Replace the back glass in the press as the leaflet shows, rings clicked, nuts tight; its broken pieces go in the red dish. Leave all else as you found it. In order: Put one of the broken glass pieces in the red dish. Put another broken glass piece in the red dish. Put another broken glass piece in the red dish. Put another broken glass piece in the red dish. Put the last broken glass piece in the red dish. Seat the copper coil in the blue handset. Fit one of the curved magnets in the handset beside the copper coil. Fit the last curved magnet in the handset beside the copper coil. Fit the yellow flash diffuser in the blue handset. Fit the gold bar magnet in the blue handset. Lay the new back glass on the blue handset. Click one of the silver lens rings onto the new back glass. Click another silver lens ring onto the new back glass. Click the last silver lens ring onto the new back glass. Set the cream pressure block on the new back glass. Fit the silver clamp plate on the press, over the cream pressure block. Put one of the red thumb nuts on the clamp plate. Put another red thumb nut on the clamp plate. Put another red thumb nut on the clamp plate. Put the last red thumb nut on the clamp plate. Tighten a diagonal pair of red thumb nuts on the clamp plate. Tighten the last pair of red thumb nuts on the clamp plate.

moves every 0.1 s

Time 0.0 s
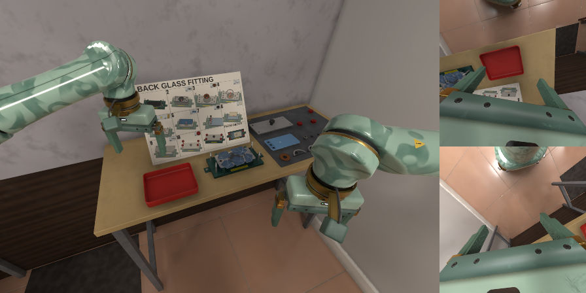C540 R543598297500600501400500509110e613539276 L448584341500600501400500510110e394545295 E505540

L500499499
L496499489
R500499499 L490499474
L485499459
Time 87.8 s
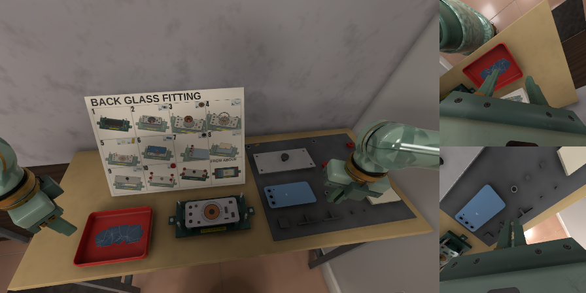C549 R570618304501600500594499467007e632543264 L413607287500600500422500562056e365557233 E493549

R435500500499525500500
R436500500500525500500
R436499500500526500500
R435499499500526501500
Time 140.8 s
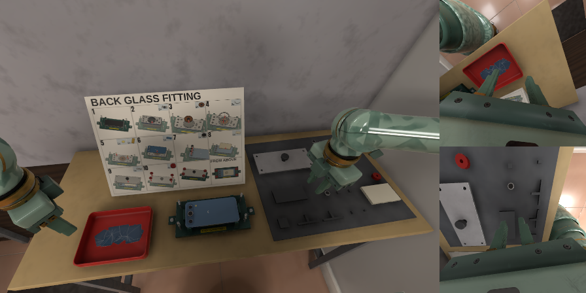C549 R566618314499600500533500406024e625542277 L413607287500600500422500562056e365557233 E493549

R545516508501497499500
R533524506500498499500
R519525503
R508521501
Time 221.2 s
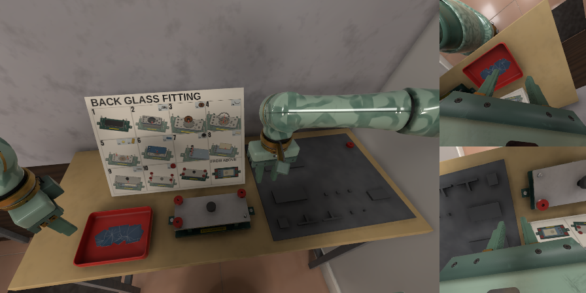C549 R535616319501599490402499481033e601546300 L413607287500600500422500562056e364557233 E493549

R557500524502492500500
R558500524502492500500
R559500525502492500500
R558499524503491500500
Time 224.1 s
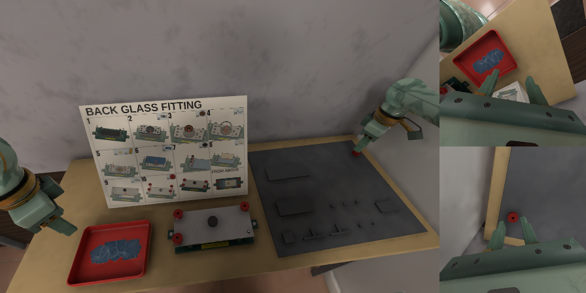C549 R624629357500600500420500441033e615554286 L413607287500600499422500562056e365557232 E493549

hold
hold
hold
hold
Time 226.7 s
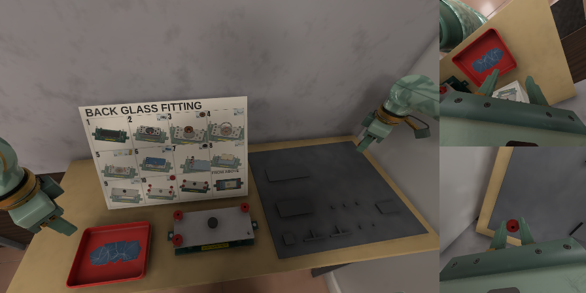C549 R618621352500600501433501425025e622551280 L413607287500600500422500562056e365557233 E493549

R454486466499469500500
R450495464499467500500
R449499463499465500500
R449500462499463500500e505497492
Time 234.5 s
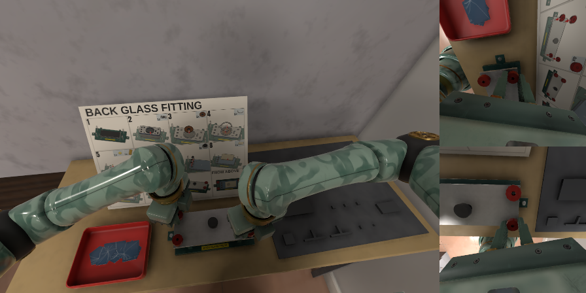C549 R517623285499600500597501526022e589568300 L473622296500600500536500593022e407587273 E493549

R501499500500558499500 L500502500500559499500
R501499500500558499500 L500502500501559499500e499502498
R501499500500558498500 L500502500501559499500
R501499500500558498500e497494504 L500502500501558499500e500502498
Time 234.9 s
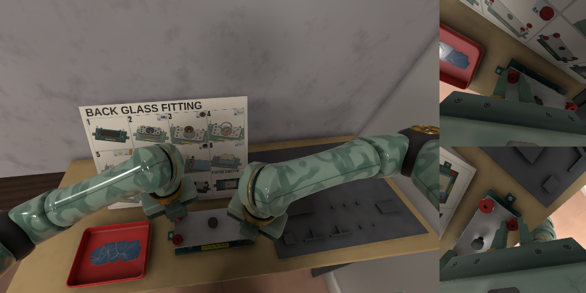C549 R517623285499600500580501441023e589564302 L473622296500600500595500530022e407587272 E493549

R501499500500558499500 L500502500501558499500
R501499500500558499500 L500502500500559499500e500503497
R501499500500559499500 L500502500500559499500e500502498
R501499500500558499500 L500502500501558499500e500503497
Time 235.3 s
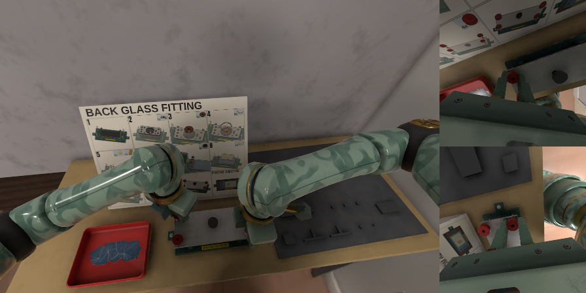C549 R517624285499600500503500400022e588562303 L473622296500600500583500444022e407587272 E493549

R501499500500557499500 L500502500501558499500e499502498
R501499500500558499500 L500502500500559499500
R500499500500558499500e498495502 L500502500500559499500e501503497
R501499500500554499500 L500502500500555499500
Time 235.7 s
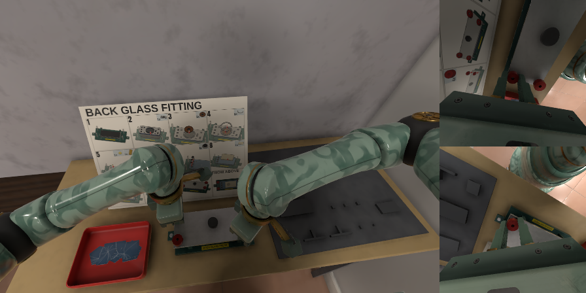C549 R517624285500600500424500435022e588560304 L473622296500600500509500400022e407588272 E493549

R500499500500533500500 L500502500500534500500
R501499500500511500500 L500502500500511500500
hold
hold
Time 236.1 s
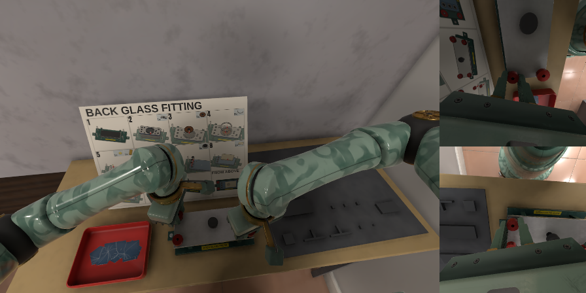C549 R517624285500600500408499460022e588559304 L473622296500600500479500402022e408588271 E493549

R500499500500475500510 L500502500500476500510
R500499500500450500509 L500502500500451500509
R500499500500442500500 L500500500500442501500e494489507
R500500499500441500500 L500499499500442501500
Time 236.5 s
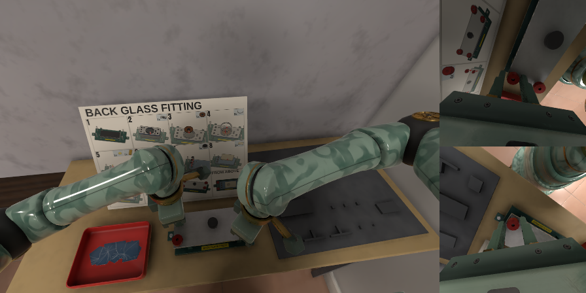C549 R517623285500600500447500415031e588560304 L472623296500600500538500408031e406585273 E493549

R500500499500442500500e501508497 L500499499500443500500
R500499499500442500500 L500499500500442500500
R501500500500443500500 L500499500499442500500e496490505
R500500500500442500500 L500500500499442500500
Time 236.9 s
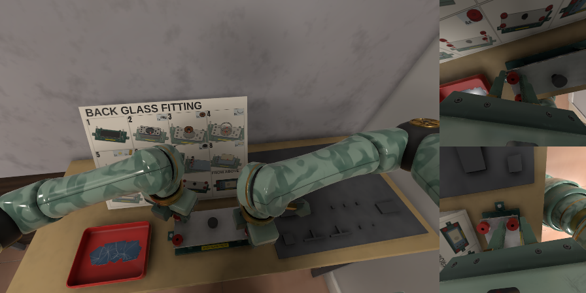C549 R517623285500600500533500406031e588563303 L472623296500600500596500471031e404580276 E493549

R500500500500442500500 L500500499500442501500
R500500499499442500500e502508496 L500499500500443501500e498491506
R500500499499442501500 L500499500499443500500
R500499500500442501500 L500500499499442500500
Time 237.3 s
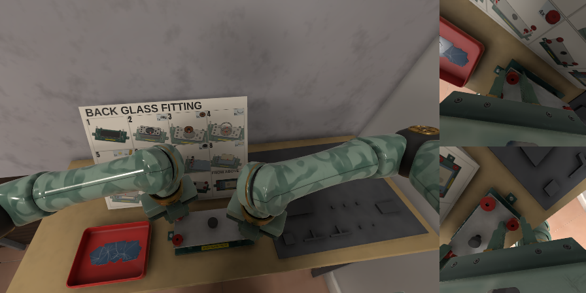C549 R517623285500600500595500468031e589566301 L472623296500600500582500557031e402575278 E493549

R500499500500443501500 L500499500500442501500e498491505
R500500499500442500500 L500499499500442501500
R501500499500443500500 L500500499499443500500
R500500500500442501500e502509495 L500500500499442500500
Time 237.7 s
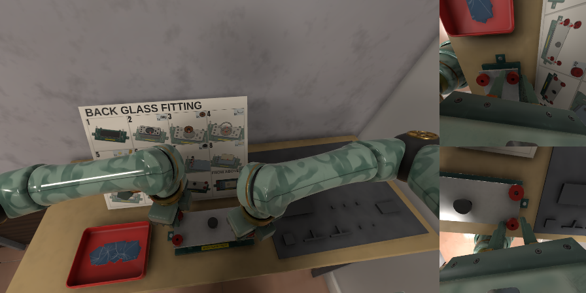C549 R517623285500600500585500553031e589568301 L472622296500600500507500600031e402571280 E493549

R500500500500442501500 L500499500499442501500
R500500500500442500500 L500499500500442501500e500493503
R500500500500442500500 L500500500500443500500
R500500499499442500500e501509495 L500500499499442500500
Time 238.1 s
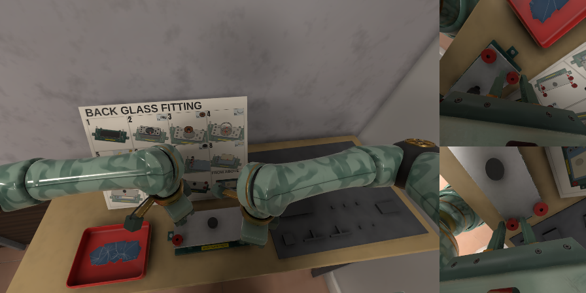C549 R517623285500600500511500599031e589571299 L472623296500600500427500568031e401567282 E493549

R500499499499442501500 L500499499499442500500
R500500499499446501469 L501499500500446500469
R500500500500467500500 L500500500500466500500
R500500499500490500500
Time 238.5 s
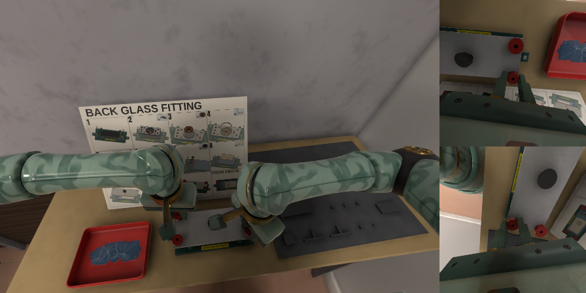C549 R517623285500600499444500583023e589574297 L473623296500600500400500503023e401564284 E493549

hold
R500500499500504500500 L500500499500504500500
R500500499500525500500 L500500499500525500500e501507498
R500500499501547500500 L500500499500547500500
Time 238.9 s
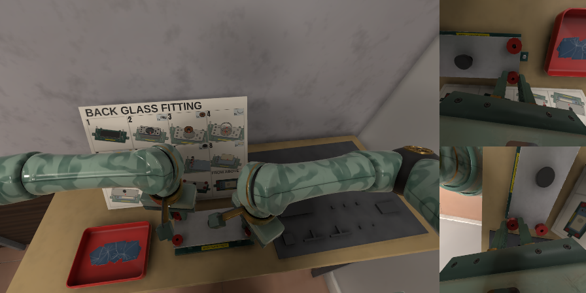C549 R517623285500600499455500590022e589574297 L473623296500600500401500517023e401565283 E493549

R500500499501556499500e500495503 L500500499500556500500
R500500499500558499500 L500500499500558499500
R500500500500558499500 L499500499501558499500e500511495
R500500500500558499500 L499500499501559499500
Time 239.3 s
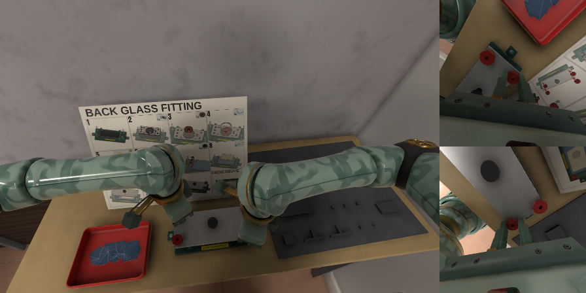C549 R517623285499600500541501591022e589571299 L473623296500600500451500587023e401568282 E493549

R500500500501557499500 L499500500500557499500
R500500500501558499500e499494502 L499500500500557500500e501510495
R500500500500559499500 L499500500501558500500
R500500500500558499500 L499500500501558499500
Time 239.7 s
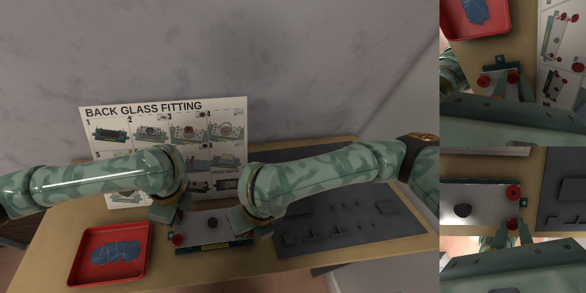C549 R517623285499600500597501525022e589568301 L473623296500600500536500593022e402573280 E493549

R500500500501557499500e498494504 L499500500501558499500e501510495
R501500500500558499500 L499500500501558500500
R501500500500559499500 L499500500501558500500e503511495
R501500500500558498500 L499500501501558499500
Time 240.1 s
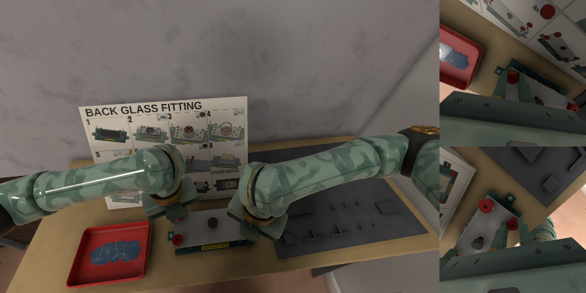C549 R517623285499600500580501440022e589565302 L473623296500600499595500530022e403577278 E493549

R501500500500557498500e497495503 L499500501501558499500
R501500500500558499500 L500500501501558499500e503512493
R501500500500558499500 L500500501501558499500
R501500500500558499500 L500500500501558499500e503513492
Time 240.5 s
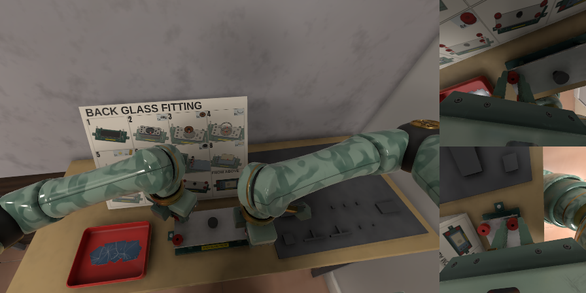C549 R517624285499600500504500400022e588562303 L473623296499600500583500444022e405581276 E493549

R501500500500558499500 L500500500501558499500
R501500500500558499500 L500500500500557498500
R501500500500558499500e499496502 L500500500500557499500e505513491
R501500500500553499500 L500500500500554499500
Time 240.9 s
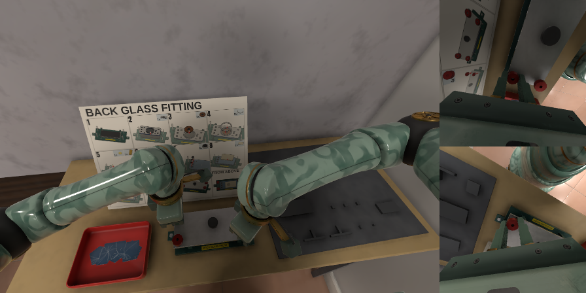C549 R517624285500600500424500435022e588560304 L472623296500600500508500400022e407586272 E493549

R501500499500533499500 L500500500500533499500
L500500500500511500500
hold
hold
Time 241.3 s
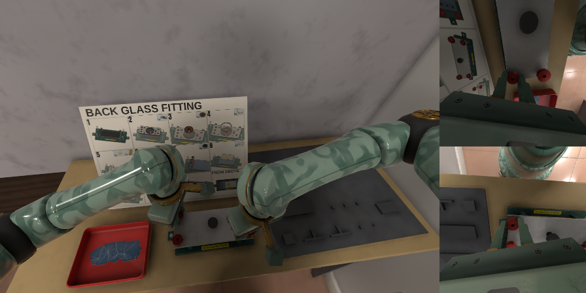C549 R517624285500600500408500460022e588559304 L472623296500600500478500402022e407588271 E493549

R500500499499475500510 L500500500500475500510
R500500499499450500509 L500500500500450500509e495492505
R500500500500442500500 L501499499499442500500
R500500500500442500500 L501499499499442500500e496489507
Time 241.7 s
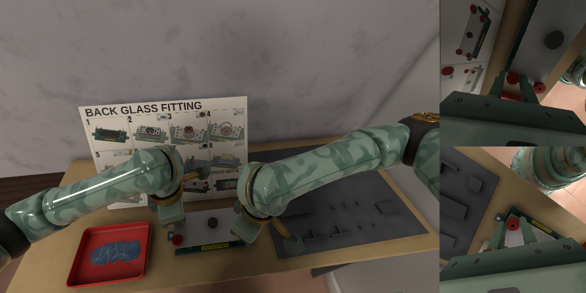C549 R517624285500600500447500415031e588560304 L473623296500600500538500407031e405585273 E493549

R500499500500442500500 L500499500500443501500
R500499499500442500500e501508497 L500499500500442501500
R500500499500442500500 L500499499500441500500
R500500500500443501500 L500500499499443500500e497491504
